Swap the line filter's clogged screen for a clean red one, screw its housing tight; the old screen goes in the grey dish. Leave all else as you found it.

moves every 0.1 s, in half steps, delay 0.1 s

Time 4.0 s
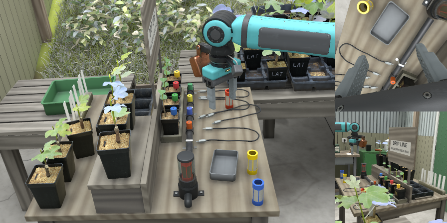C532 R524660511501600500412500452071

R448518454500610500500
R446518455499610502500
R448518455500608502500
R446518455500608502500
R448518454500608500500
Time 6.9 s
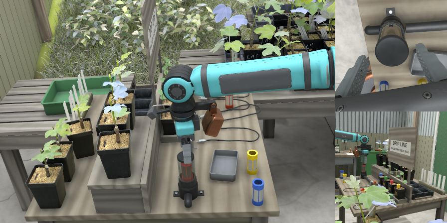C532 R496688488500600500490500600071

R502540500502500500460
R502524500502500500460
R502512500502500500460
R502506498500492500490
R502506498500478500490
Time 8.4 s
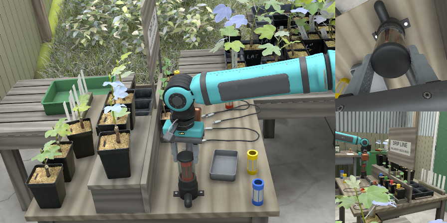C532 R496692488500600500400500505050

R504504496500348500500
R505504497500348500500
R506504496500348500500
R505504496500348500500
R506504497500348500500
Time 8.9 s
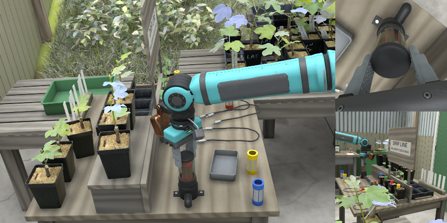C532 R496692488500600500434500425050

R506504495500348500500
R507502497500348500500
R507502496500348500500
R506502498500348500500
R506502499500350500500
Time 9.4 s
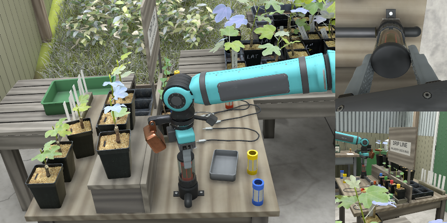C532 R495692488500600500527500404050

R507502498500350500500
R506502499500350500500
R506502500500348500500
R506502498500348500500
R506502499500348500500
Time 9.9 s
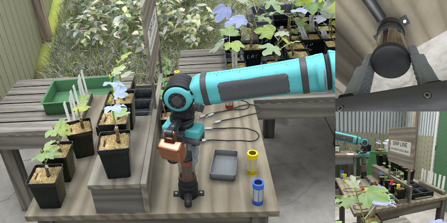C532 R496692488500600500595500469050

R504500499500348500500
R504500500500348500500
R504500501500352500500
R504500500500370500500
R503500499500394500500
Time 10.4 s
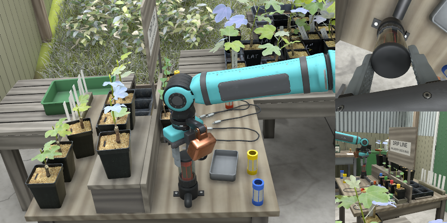C532 R496692488500600500578500563050

R503500500500430500500
hold
hold
hold
hold
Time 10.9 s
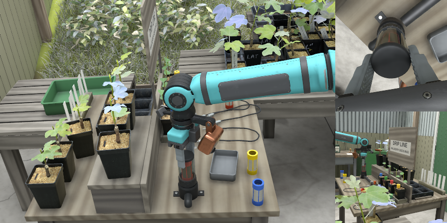C532 R496692488500600500548500588050

hold
R502500499500522500510
R502500499500550500509
R502500499500590500500
R503498501500620500500
R503498500498642501500
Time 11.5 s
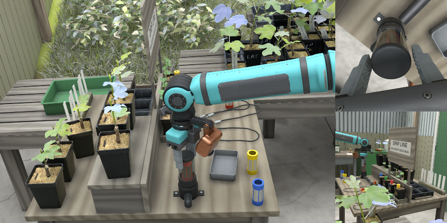C532 R496692488500600500564500577059

R503498500499652502500
R503498499499656502500
R503496499500658500500
R502496500500658500500
R502496500500658500500
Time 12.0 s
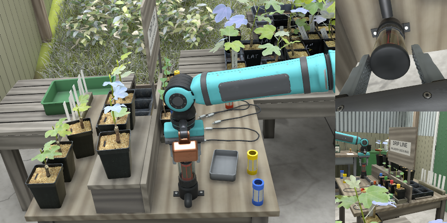C532 R496692488500600500599500490059

R502498499500658500500
R502498499501656502500
R501498499501656501500
R503498500500656500500
R503496499499658502500
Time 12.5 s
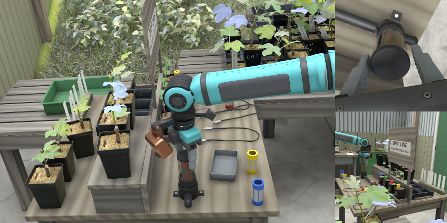C532 R496692488500600500542500409059

R502498500500658502500
R502496500500658500500
R502498500500658500500
R502498499500658500500
R502498499500658500500
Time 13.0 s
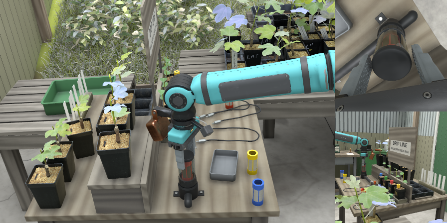C532 R496692488500600500443500418059

R501496499500656500500
R501496498500656500500
R502498501500656500500
R502498500500658500500
R502498500500658500500
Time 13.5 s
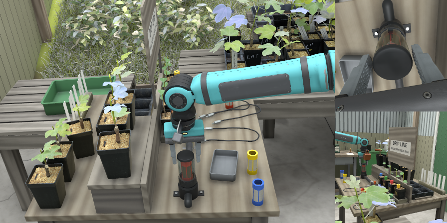C532 R496692488500600500400500508059

R502498499500658500500
R502498499500658500500
R502498499500652500500
R502498501500620500500
R502496501500576500460
